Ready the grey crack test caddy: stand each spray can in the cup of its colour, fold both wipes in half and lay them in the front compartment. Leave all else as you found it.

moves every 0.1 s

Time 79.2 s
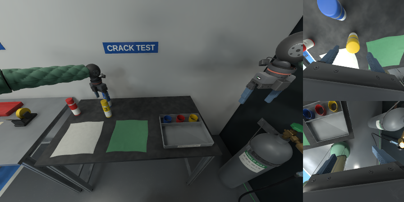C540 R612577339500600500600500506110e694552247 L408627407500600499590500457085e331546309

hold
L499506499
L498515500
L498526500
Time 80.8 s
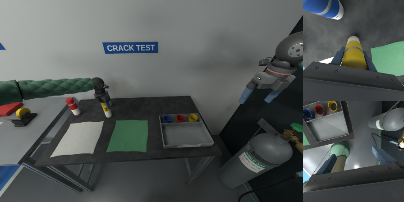C540 R612577339500600500600500506110e694552247 L407649408500600500590500457051e333555312

L499499499500500500490
L499499499500500500490
L499499499500500500490
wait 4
L500490499
L500481499
L502467499
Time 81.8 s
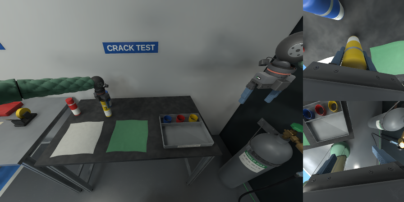C540 R612577339500600500600500506110e694552247 L407647408500600500590500457051e333554311

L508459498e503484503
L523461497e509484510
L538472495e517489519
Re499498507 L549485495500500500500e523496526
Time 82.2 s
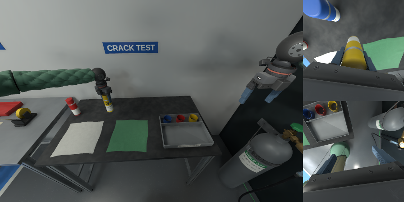C540 R612576339500600500600500506110e694552247 L417631407500600500590500457051e335547314

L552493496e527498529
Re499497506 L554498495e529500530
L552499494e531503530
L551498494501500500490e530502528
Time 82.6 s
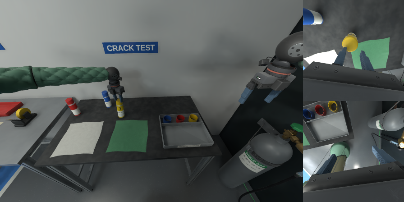C540 R612577339500600500600500506110e693552247 L440630405499600500590500457041e346546325

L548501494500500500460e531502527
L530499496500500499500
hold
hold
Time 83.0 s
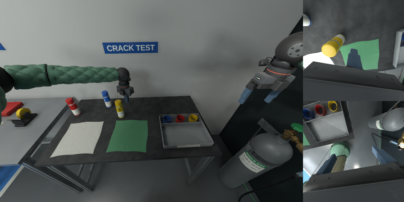C540 R611577338500600500600500506110e693552247 L454631404499600500591501458000e353546331

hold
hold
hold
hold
